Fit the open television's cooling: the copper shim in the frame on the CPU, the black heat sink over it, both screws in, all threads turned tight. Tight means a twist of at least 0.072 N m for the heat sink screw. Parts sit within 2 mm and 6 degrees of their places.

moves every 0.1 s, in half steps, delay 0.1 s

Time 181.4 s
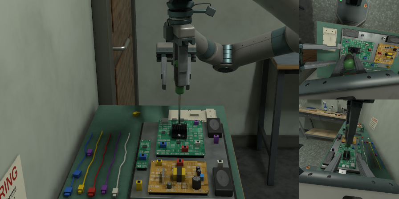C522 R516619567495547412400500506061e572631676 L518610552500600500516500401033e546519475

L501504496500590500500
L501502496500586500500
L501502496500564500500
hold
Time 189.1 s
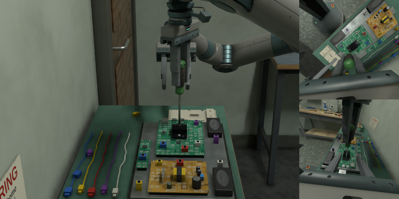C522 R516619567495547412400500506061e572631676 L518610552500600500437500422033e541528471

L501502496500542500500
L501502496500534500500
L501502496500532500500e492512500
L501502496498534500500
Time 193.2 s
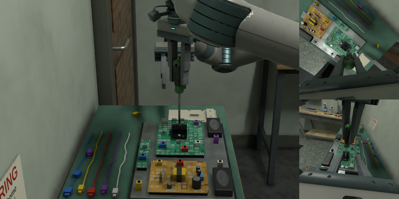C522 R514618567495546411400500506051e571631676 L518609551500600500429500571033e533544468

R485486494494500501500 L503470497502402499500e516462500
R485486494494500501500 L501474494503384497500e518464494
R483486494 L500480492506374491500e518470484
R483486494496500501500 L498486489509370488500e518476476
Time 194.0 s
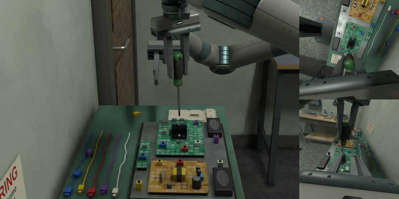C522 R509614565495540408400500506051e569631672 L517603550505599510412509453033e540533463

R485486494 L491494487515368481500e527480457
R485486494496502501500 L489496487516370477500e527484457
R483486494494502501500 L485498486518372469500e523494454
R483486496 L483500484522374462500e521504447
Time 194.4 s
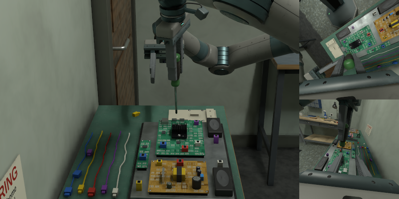C522 R506612564495537407400500506051e567631670 L515603548504598522467522408033e544530456

R483486496494500501500 L482500481525376455500e518514441
R485486494 L480502481528378451500e520520435
R485486494494500501500 L478502480529380447500e522524433
R485486494 L474504481532384444500
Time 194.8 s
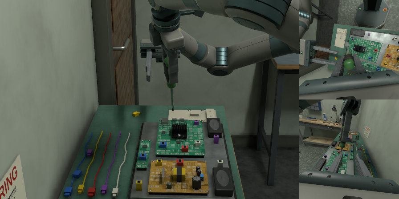C522 R503610564494534406400500506051e566632669 L511603545507592539539534414033e548530446

R485488494494500501500 L470510480538390437500e513564419
R485488492 L466516479543398432500e506598409
R485496476496500501500 L462522478550410430500e503628404
R488504454 L460526480555426433500e502658406
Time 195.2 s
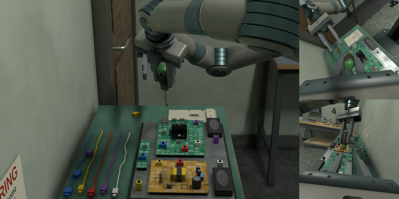C522 R500609563494532405400500506051e565632667 L506605542507579562589523461033e551539434

R492516430 L461530482556446446500e503670418
R495522417498500500500 L464530487554466464500e506672433
R496524415 L471526491546482480500e504644458
R497522425 L481518493535492492500e504612474
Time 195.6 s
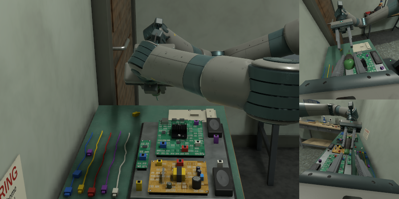C522 R498611552495531405400500506051e561633661 L500610540505555584600502493033e552563420

R501516447 L488510497
R502510466
hold
R501500494500500500460 L503496503502500500500
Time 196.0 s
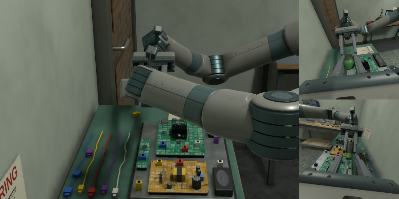C522 R498614543495530405400500506051e559635654 L497612539504544590600500495033e553577416

R502498500500500500460 L504498501
R502498500500500500461
hold
hold
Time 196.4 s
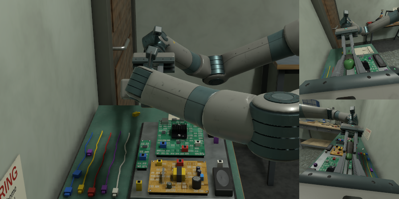C522 R498614542495530405400500506026e559635654 L497612539504544590600500495033e553578416

hold
hold
hold
R501498504 L501498502
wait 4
L504496501500500500531
hold
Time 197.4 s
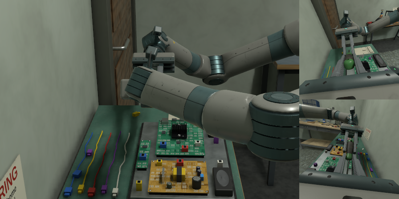C522 R498614543495530405400500506026e559635654 L497612539504544590600500495033e553578416

hold
hold
L501496496
L502490484e506514493
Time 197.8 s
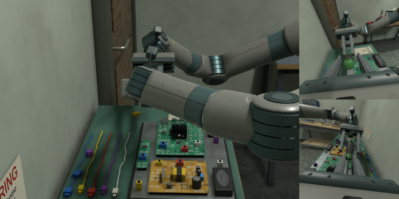C522 R498614543495530405400500506026e559635654 L497612539504544590600500495064e553578416

L501478461e517518481
R501502502 L501466435e530508470
R499516506 L506456415498496500500e545496457
R494536509 L515454403496488499500e565484444
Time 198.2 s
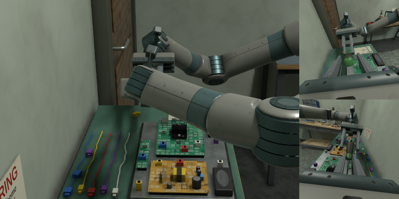C522 R497614543495530405400500506026e559636654 L497610534504544590600500495064e555579413

R485554504504500501500 L532456403492480498500
R469564491510498500500 L548460405488472499500
R454568468518496500500 L560462405486466499500
R437566446529494501500 L566464407486462497500
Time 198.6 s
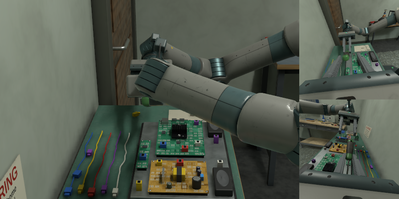C522 R495622543495532405400500505026e560638653 L501603518496547588600500505064e568576403

R425562426535492500500 L566466407486462497500
R419560419539492501500 L565468411486462497500
R419558419539494501500 L558470421488468497500
R424558424536494503500 L548476439490474498500
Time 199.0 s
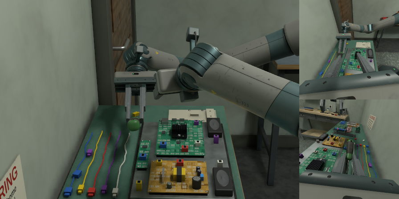C522 R484633533500547412400500500026e549630639 L511598503478553582597499526064e588574392

R435558437531496501500 L532484462492484498500
R449560455522496501500 L519492482
R465556473514498501500 L510494494498496500500
R480544487 L504496501
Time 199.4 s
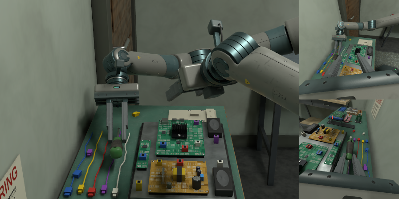C522 R472643521503562421400500496026e541619620 L517595494470557576593500537064e599575388

R491530496
hold
hold
hold
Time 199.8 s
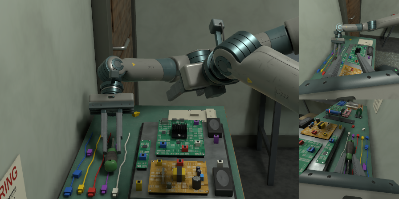C522 R469649520503564423400500496026e540618615 L517595494469557576592500538064e599576387

hold
hold
R503500503
R503504503
R503508503
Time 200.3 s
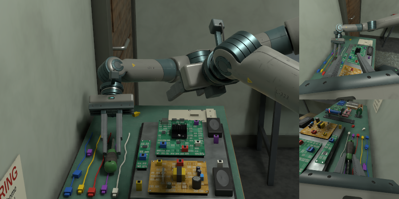C522 R469649520503564423400500496026e540618615 L517595494469557576592500538064e599576387

R504510501
R502508500
R502508500
R502498500
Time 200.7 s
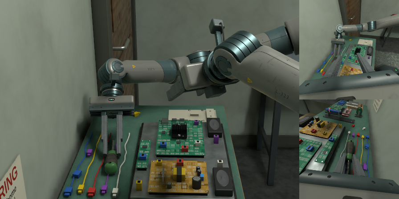C522 R469650520503564423400499496026e540619615 L517595494469557576593500538064e599576387

hold
hold
hold
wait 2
R504498501500500500516
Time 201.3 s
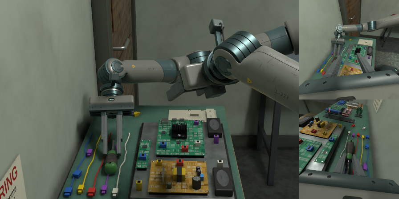C522 R469650520503564423400500496026e540619615 L517595494469557576593500538064e599576387

hold
hold
hold
R501492502
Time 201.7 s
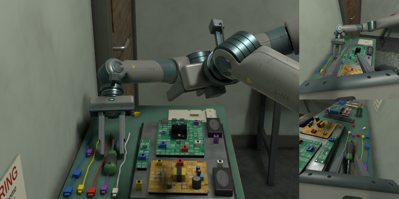C522 R470651519503564423400500496042e540619615 L517595494469557576593500538064e599576387

R503484503
R507468504500502500500
R515446508
R525426516500506500500
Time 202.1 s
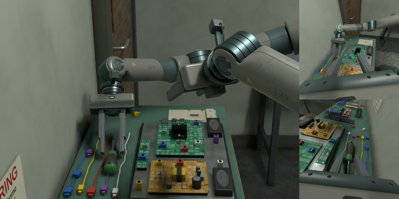C522 R470648520503564423400500497042e540618616 L517595494469557576593500538064e599576387

R544414531500512500500
R563410546500518500500
R578412560500524500500
R586412568498526500500
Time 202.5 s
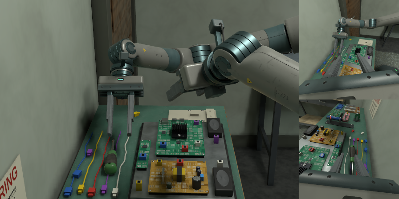C522 R477635524497565424400500504042e541616626 L517595494469557576593500538064e599576387

R588416569498528500500
R583424563498524500500
R566438551498520500500
R547456536500514500500
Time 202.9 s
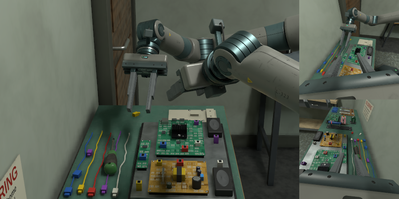C522 R490622535485564425402499519042e545616645 L517595494469557576593500538064e599576387

hold
R514488510500502498500
hold
hold
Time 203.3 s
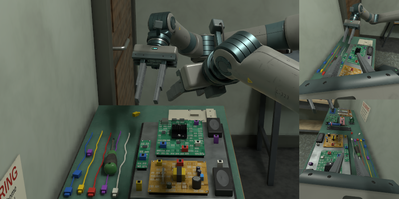C522 R494618538482565426403499524042e547614651 L517595494469557576593500538064e599576387

R501498502
hold
hold
hold
hold
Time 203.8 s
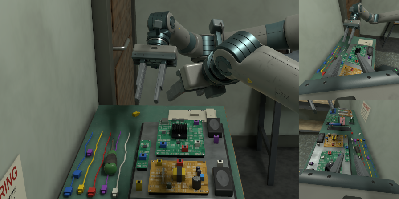C522 R494618538482565426403500523042e547614651 L517595494469557576593500538064e599576387

hold
hold
hold
hold
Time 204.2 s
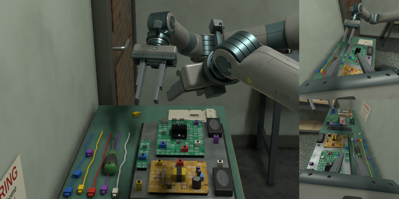C522 R494618538482565426403500523042e547614651 L517595494469557576593500538064e599576387

hold
hold
hold
hold
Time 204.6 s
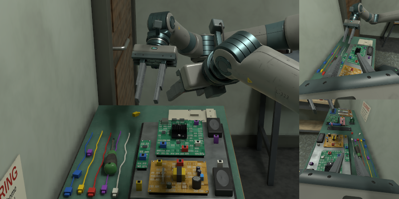C522 R494618538482565426403500523042e547614651 L517595494469557576593500538064e599576387

done
